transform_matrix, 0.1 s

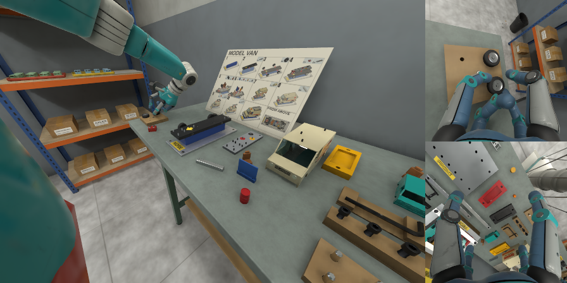R 354 -276 253, 0 0 -100, 0 100 0, 126, tips 0 -73 123, 72 0 123, 0 72 123, -72 0 123. L 437 653 28, -44 55 -71, -44 56 70, 0, tips 0 30 123, 19 0 125, 0 17 79, -19 0 122. Base. Head 42 32. Camera 144 59 251, 63 56 -53, 66 -75 0
right matrix: -1.000 -0.001 0.001 0.354 -0.001 1.000 -0.002 -0.276 -0.001 -0.002 -1.000 0.253; gripper: 0.126; thumb: 0.000 -0.073 0.123; index: 0.072 0.000 0.123; middle: 0.000 0.072 0.123; ring: -0.072 0.000 0.123
left matrix: -0.784 -0.435 -0.442 0.437 -0.620 0.562 0.547 0.653 0.010 0.703 -0.711 0.028; gripper: 0.000; thumb: 0.000 0.030 0.123; index: 0.019 0.000 0.125; middle: 0.000 0.017 0.079; ring: -0.019 0.000 0.122
base: 0.000 0.000 0.000
head: 0.725 0.557

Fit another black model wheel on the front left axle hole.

right matrix: -1.000 -0.001 0.002 0.354 -0.001 1.000 -0.003 -0.276 -0.002 -0.003 -1.000 0.253
left matrix: -0.784 -0.437 -0.441 0.430 -0.621 0.561 0.548 0.650 0.008 0.703 -0.711 0.058; index: 0.007 0.000 0.121; middle: 0.000 0.018 0.079; ring: -0.010 0.000 0.118
